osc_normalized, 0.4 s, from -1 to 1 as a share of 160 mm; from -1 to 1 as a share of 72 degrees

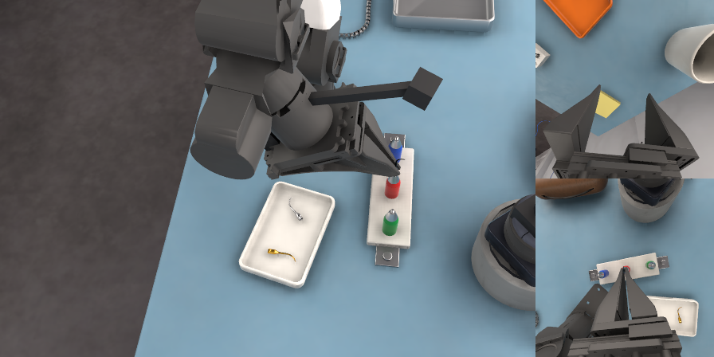R 65 -139 908, -38 33 -86, 65 76 0, 4. L 397 296 959, -3 2 -100, 0 100 2, 75. Camera 334 140 1470, -24 -50 -83, -85 52 -7

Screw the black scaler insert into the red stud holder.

[0.015, 0.008, 0.006, 0.005, -0.007, 0.294, 0.26, 0.000, 0.000, 0.000, 0.000, 0.000, 0.000, -1.00]
